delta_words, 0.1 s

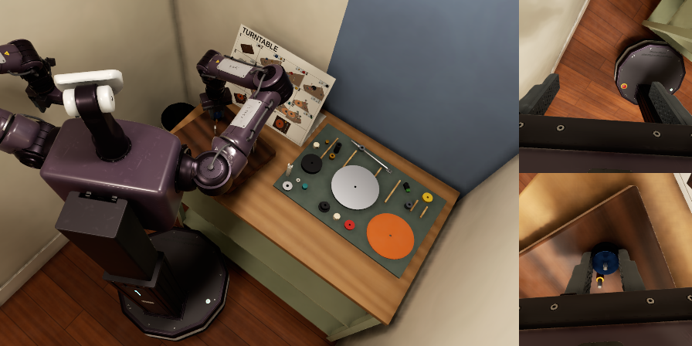R -91 1230 902, 0 100 0, 94 0 34, 30. L -612 1102 799, 0 100 0, 99 0 -15, 110. Base. Camera 1293, 5 88 47, 100 -6 0

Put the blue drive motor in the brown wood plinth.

R right 0 open 11 L right 0 tipaway 0 B500500500
